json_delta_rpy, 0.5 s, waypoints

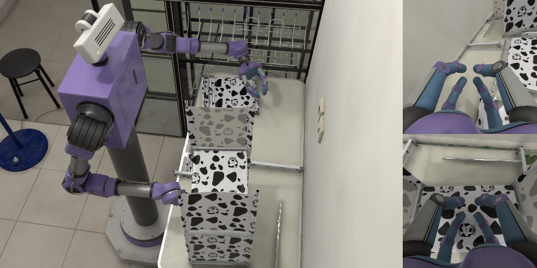R 493 -234 96, 72 9 -69, -39 -76 -51, 40, tips 0 -30 179, 29 0 179, 0 29 179, -29 0 179. L 587 445 156, 52 -80 -29, -68 -59 43, 29, tips 0 24 179, 25 0 179, 0 -24 179, -25 0 179. Camera 632 -1008 1743, -15 58 -80, 98 19 -4

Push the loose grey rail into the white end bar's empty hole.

{"right": {"position": {"x": 135.4, "y": 19.2, "z": -9.3}, "rotation": {"roll": -0.3, "pitch": 3.5, "yaw": 1.1}, "thumb": {"thumb_x": 0.0, "thumb_y": -0.3, "thumb_z": -0.8}, "index": {"index_x": 0.0, "index_y": 0.0, "index_z": -0.1}, "middle": {"middle_x": 0.0, "middle_y": -0.1, "middle_z": -0.1}, "ring": {"ring_x": 0.0, "ring_y": 0.0, "ring_z": -0.1}}, "left": {"thumb": {"thumb_x": 0.0, "thumb_y": -0.2, "thumb_z": -0.1}, "index": {"index_x": 0.4, "index_y": -0.1, "index_z": 0.2}, "middle": {"middle_x": 0.0, "middle_y": -0.4, "middle_z": 0.2}, "ring": {"ring_x": -0.4, "ring_y": -0.1, "ring_z": 0.2}}}
